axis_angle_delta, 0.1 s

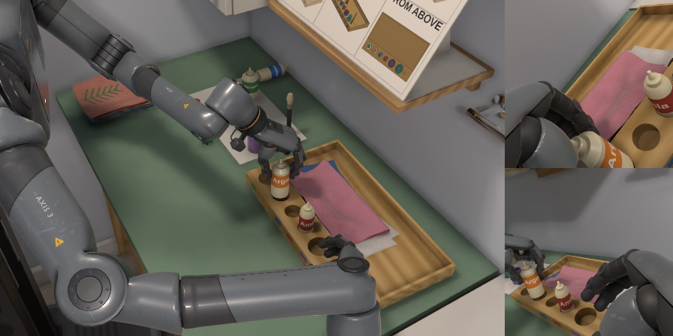R 527 -362 178, -32 70 -64, 87 48 8, 50, tips 16 14 124, 27 80 124, 6 80 125, -16 80 121. L 560 -69 114, 0 0 -100, -99 13 0, 32, tips 17 -21 124, 26 -70 125, 6 -69 125, -14 -43 56. Camera 261 -930 991, 19 70 -69, 96 -27 -1

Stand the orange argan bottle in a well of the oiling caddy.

right position: 0.0 0.0 0.0; gripper: 5.0; thumb: 0.0 0.0 0.0; index: 0.0 0.0 0.0; middle: 0.0 0.0 0.0; ring: 0.0 0.0 0.0
left position: 0.1 0.0 0.0; rotation: 0.81 -0.59 0.00 0.7; gripper: 1.7; thumb: 0.2 -1.7 -0.4; index: -0.1 1.0 -0.2; middle: 0.0 0.7 -0.2; ring: 0.0 0.0 0.0
